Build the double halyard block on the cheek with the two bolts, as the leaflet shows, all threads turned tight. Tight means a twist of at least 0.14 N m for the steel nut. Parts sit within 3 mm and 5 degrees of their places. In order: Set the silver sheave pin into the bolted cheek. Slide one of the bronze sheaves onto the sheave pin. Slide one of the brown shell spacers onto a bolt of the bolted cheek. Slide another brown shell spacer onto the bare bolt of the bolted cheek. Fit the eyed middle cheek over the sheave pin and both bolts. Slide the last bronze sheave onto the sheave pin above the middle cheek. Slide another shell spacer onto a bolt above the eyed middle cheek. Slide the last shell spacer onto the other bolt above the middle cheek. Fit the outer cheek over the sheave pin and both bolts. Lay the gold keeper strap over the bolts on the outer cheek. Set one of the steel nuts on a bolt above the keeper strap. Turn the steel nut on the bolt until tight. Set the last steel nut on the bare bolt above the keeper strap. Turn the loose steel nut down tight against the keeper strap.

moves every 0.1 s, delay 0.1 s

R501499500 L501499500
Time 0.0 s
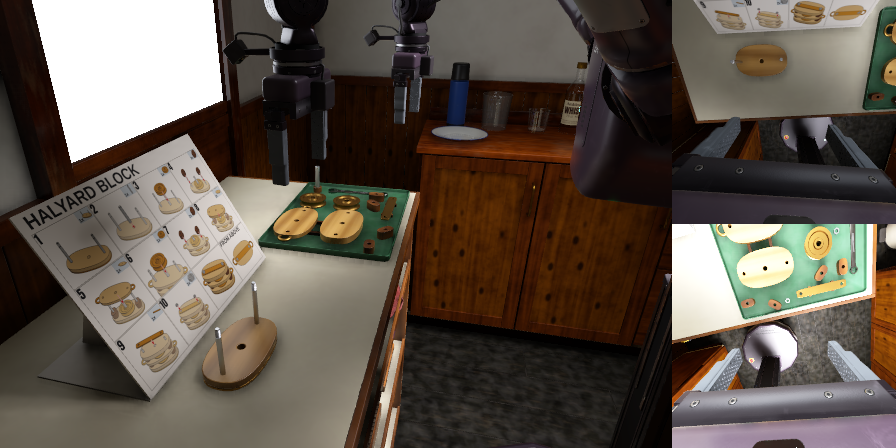C525 R540561505500600500538500592110e608478535 L490558410500600500538500592110e538477353

B500500497
B502499490
R502500500 L502500500 B503499481
B505498472
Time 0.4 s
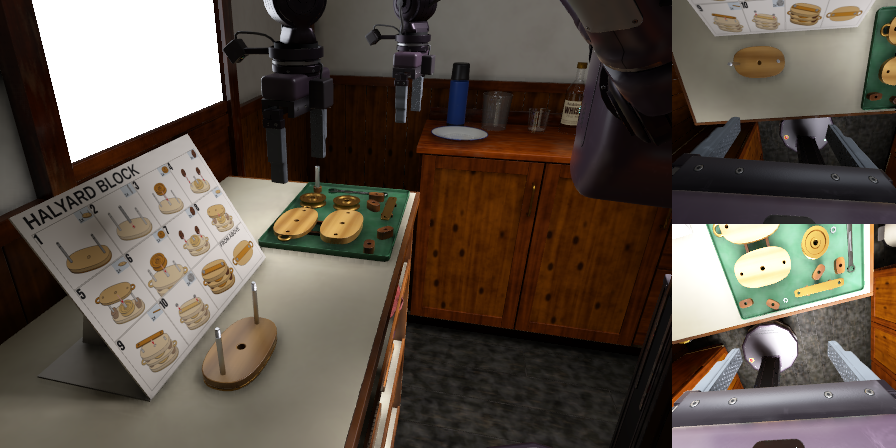C525 R542561508500600500541500591110e611478536 L489558415500600500541500591110e536477357

B506498462
B508497453
B509496446
B510496440
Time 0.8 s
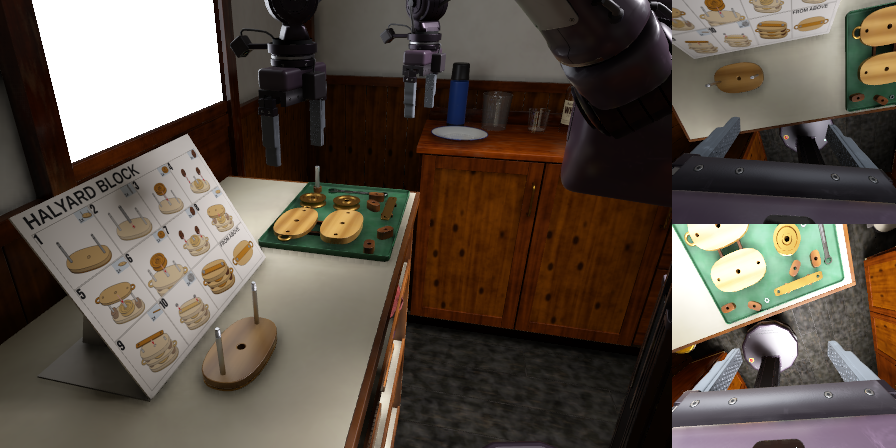C525 R552561522501600500553500585110e624478540 L486558437500600500553500585110e525477373

B510496434
B511495429
B512494425
B512495422
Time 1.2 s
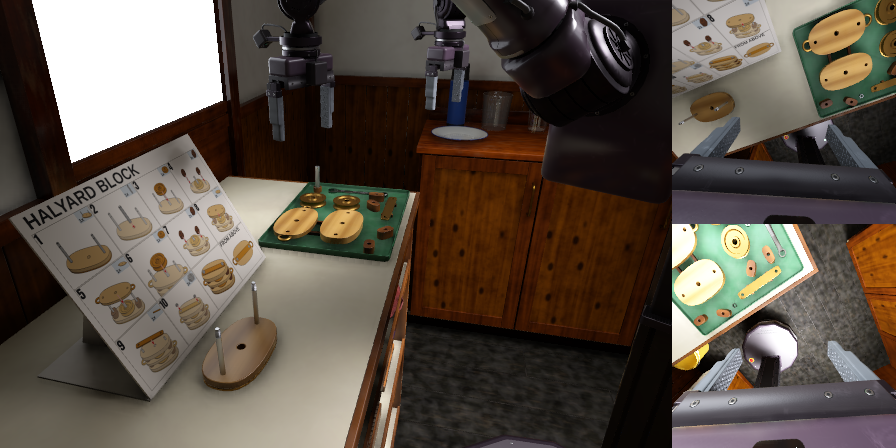C525 R571561540500600500570500571110e646478543 L489558471500600500570500571110e513477400

B512495420
B513494420
B513494422
B512495424
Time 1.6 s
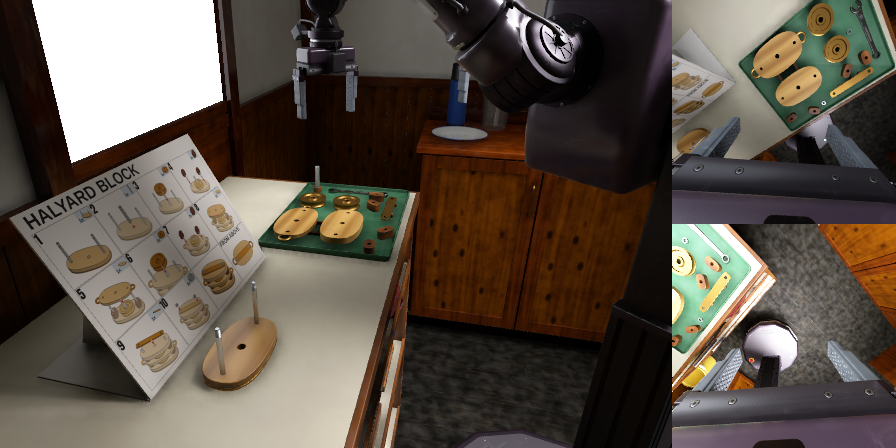C525 R598561556500600500585500552110e670478540 L501558509500600500585500552110e507477434

B511495427
B511495432
B510496437
B509496443
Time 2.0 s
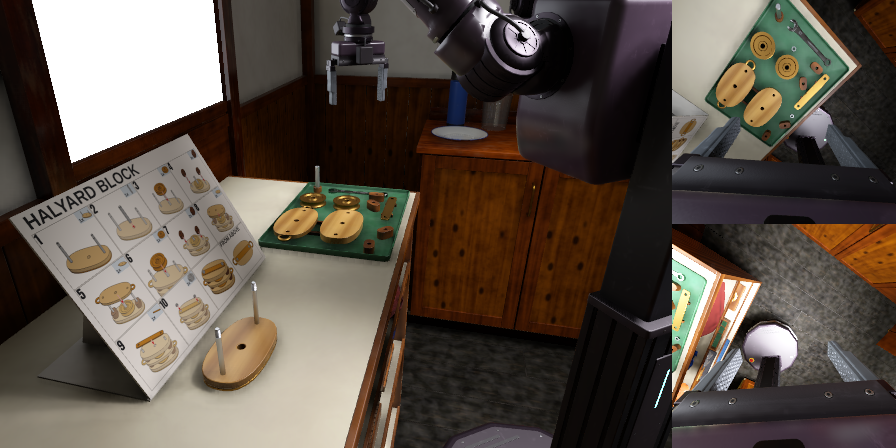C525 R620561563500600500594500535110e686478534 L517558535500600500594500535110e508477457

B508497450
B507497458
B505498467
B504499476
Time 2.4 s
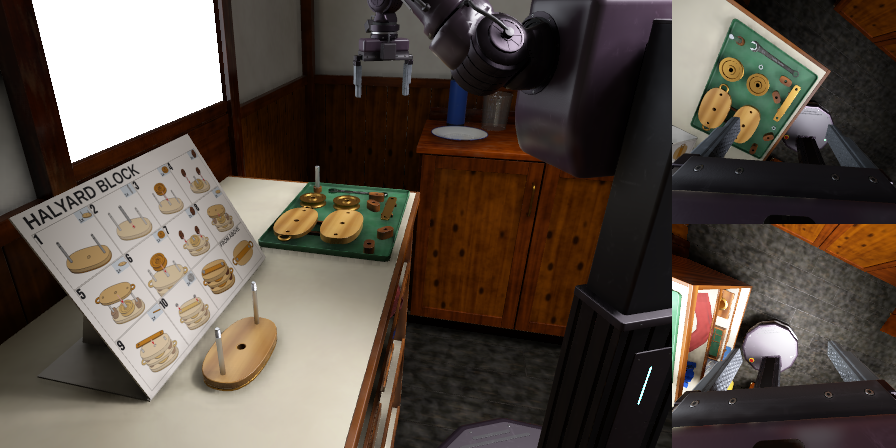C525 R640561565500600500598500520110e703478526 L533558554500600500598500520110e513477481

B502499485
hold
hold
hold
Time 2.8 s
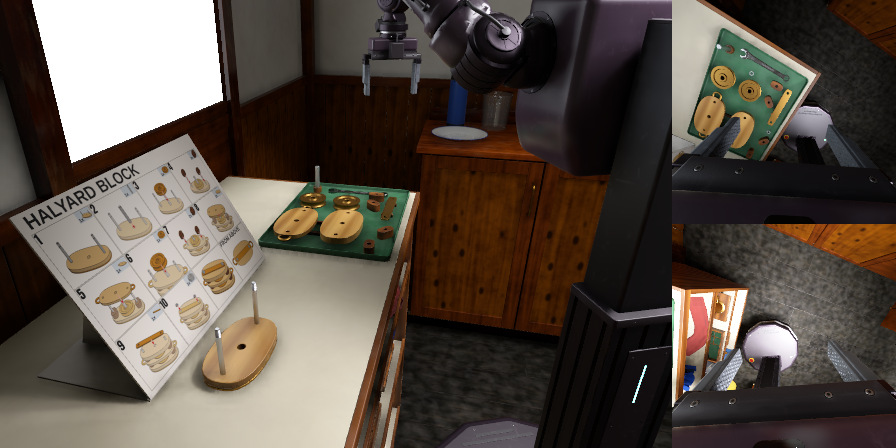C525 R643561565500600500598500518110e705478524 L536558557500600500598500518110e514477485

hold
hold
hold
hold
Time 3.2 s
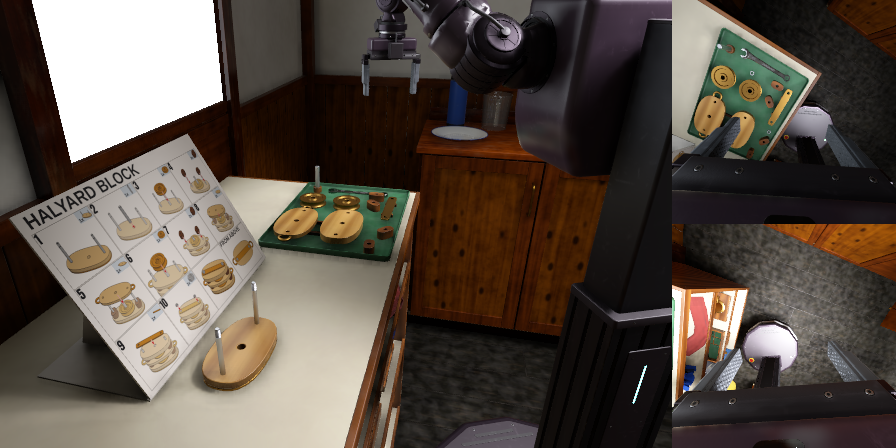C525 R643561565500600500598500518110e705478524 L536558557500600500598500518110e514477485

hold
hold
R500498499
R501496499e498497502 L500500499e501498504
R501492499e498493502 Le500496505
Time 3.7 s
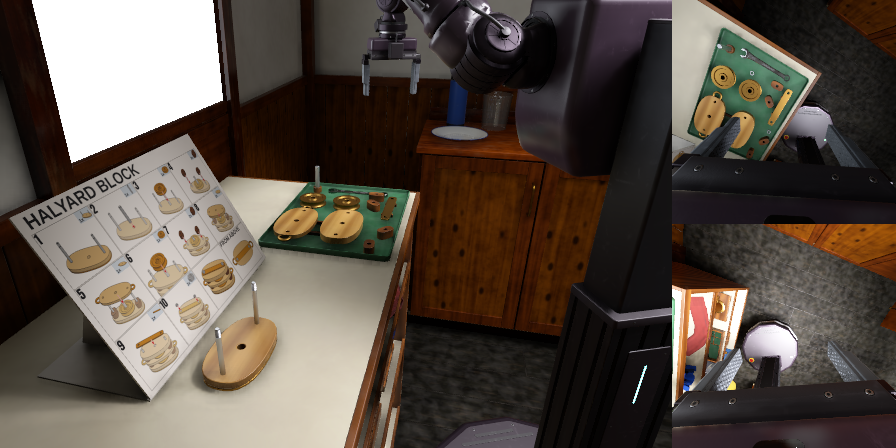C525 R643560565500600500598500518110e705478524 L536558557500600500598500518110e514477485

R501489499e498489502 Le499494506
R500486498e497486502 L501500499e498492506
R500483498e497484502 Le498491507
R500481499e498482502 Le498490507
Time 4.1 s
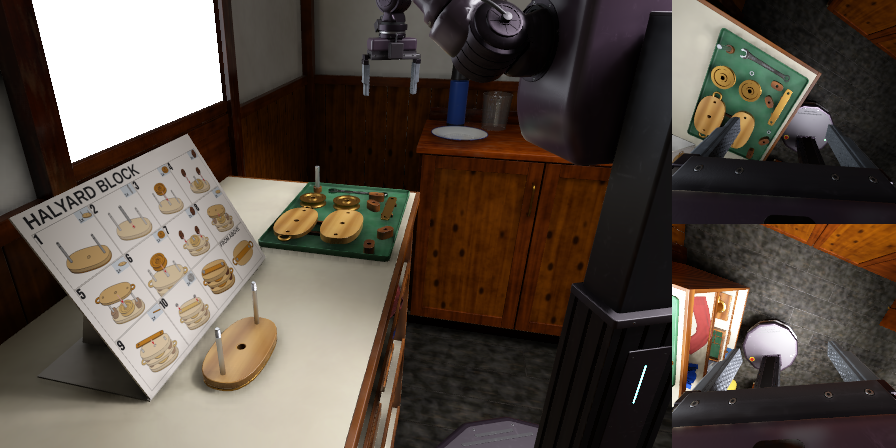C525 R643554565500600500598500518110e705472524 L536558557500600500598500518110e513473486

R501480499e498481502 Le498489507
R501480499e498481502 Le498488507
R501481499e498481502 Le498489507
R501482499e497482502 Le499490507
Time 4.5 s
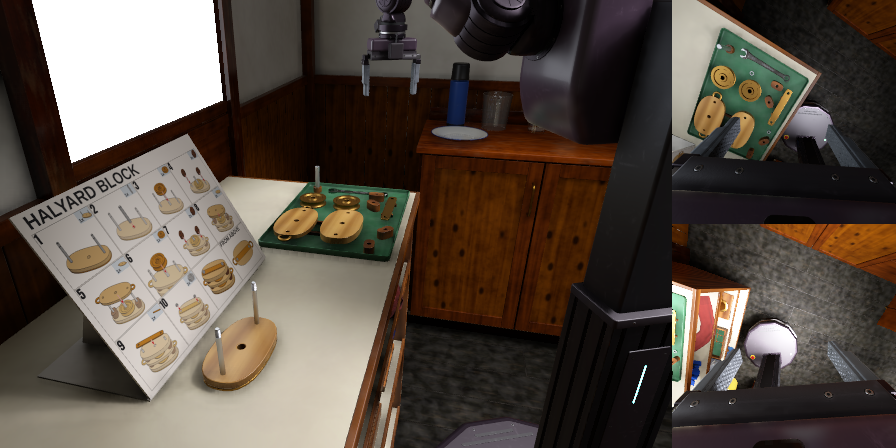C525 R643545565500600500598500518110e705463524 L536558557500600500598500518110e511468488

R500484498e497484502 Le499491507
R500486498e497487502 Le500492506
R501489499e498490502 L501498498e501493505
R501492499e498493502 Le501496505
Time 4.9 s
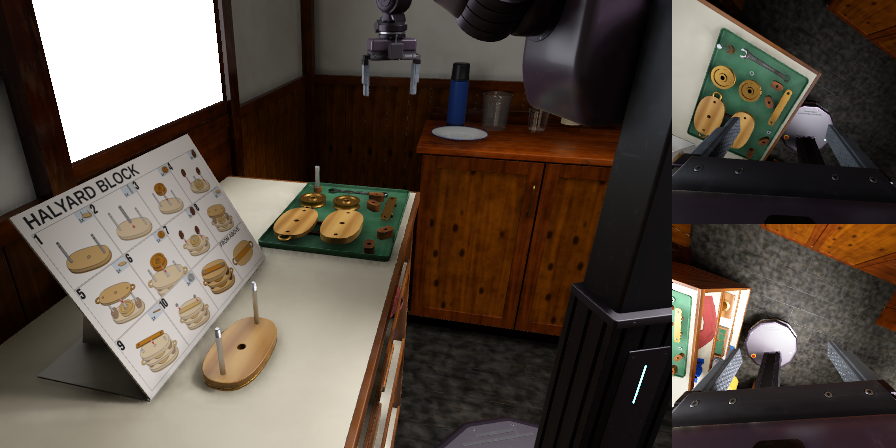C525 R643539565500600500598500518110e705457524 L536558557500600500598500518110e510464490

hold
hold
hold
hold
L493506502501502500460e498508505
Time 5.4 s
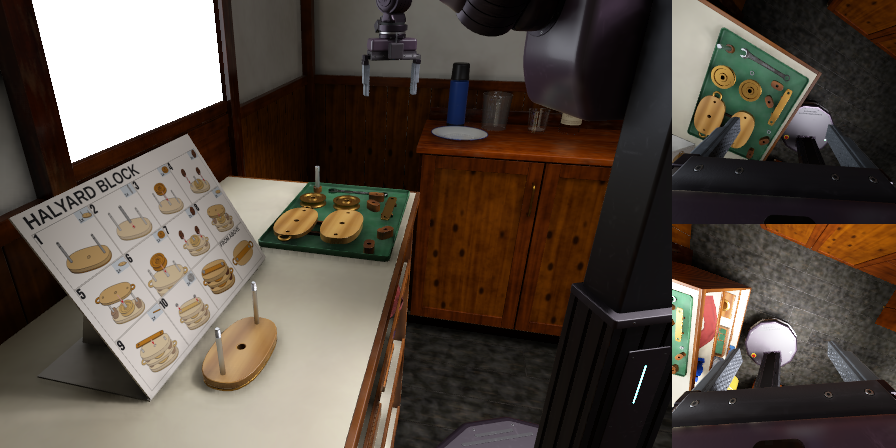C525 R643539565500600500598500518110e705456524 L536558557500600500598500518110e510464490

L483514506501504500460e493517507
L472524509500507500460e490526509
R500499499 L464531512500510500500e490533510
L461535513500510500460e492535511
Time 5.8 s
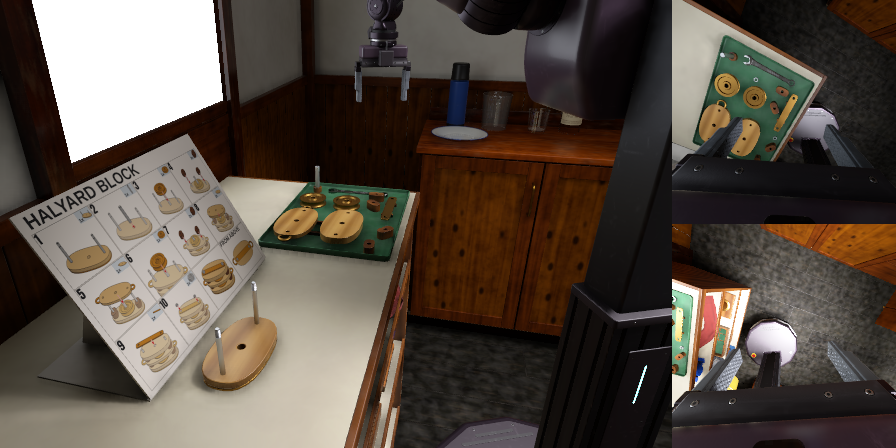C525 R643539565500600500598500518110e705456524 L527566560500600500600500509090e506474492

L461534513501510501460e495532511
R501499498 L461533513501510501460e499529513
L462534513501510500472e504529517
L462534514501510500500e507530518
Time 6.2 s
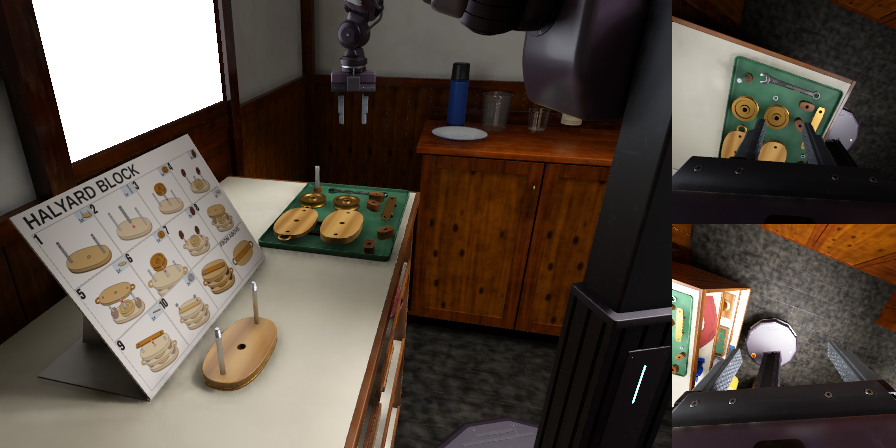C525 R643538565500600500598500518110e705456524 L509582566500600500600500494033e504487497

L463533514501510501500e513532522
L465531512500510501500e515533523
L471528511501508500500
L483522507501505500500
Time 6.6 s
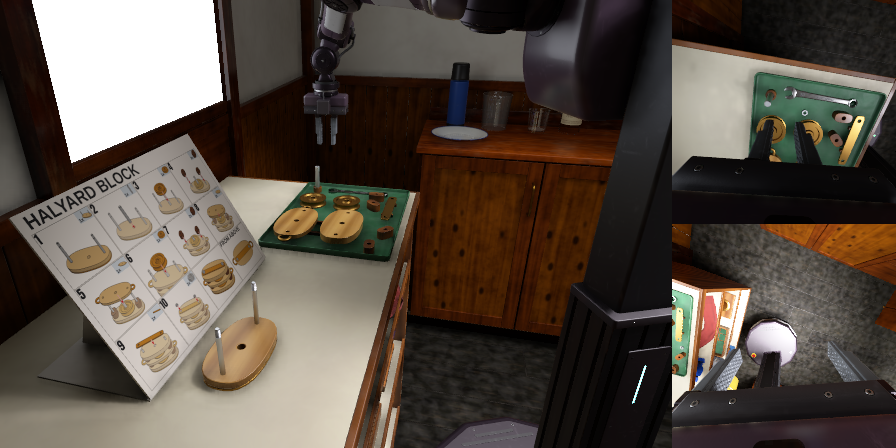C525 R643538565500600500598500518110e705456524 L492597572500600499598499479026e510501505

L494514503
L500506500
hold
hold
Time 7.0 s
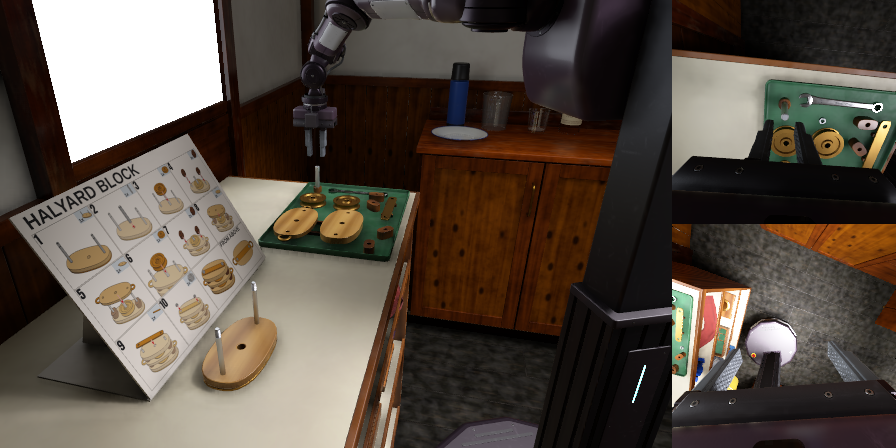C525 R643538565500600500598500518110e705456524 L489603574501600500597499476026e512504507

L502499498
hold
L502500498
L502506498
